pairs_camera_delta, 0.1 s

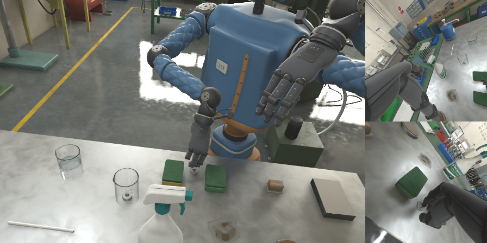R 43 132 948, -27 69 67, -10 67 -73, 15, tips 17 31 123, 25 63 125, 6 63 125, -13 40 66. L 211 -37 587, -8 80 59, 76 -33 55, 96, tips 17 13 122, 29 -106 123, 6 -107 125, -18 -107 121. Camera 698, 8 -80 -59

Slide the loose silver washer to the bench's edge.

R: position x=-2 y=+5 z=+4 rotation rx=+0.0 ry=-0.1 rz=+0.0 grip=+1 thumb thumb_x=+0 thumb_y=+0 thumb_z=+1 index index_x=+0 index_y=+0 index_z=+0 middle middle_x=+0 middle_y=+0 middle_z=+0 ring ring_x=+0 ring_y=+0 ring_z=+0 | L: position x=+0 y=+0 z=+0 rotation rx=-0.1 ry=+0.0 rz=+0.0
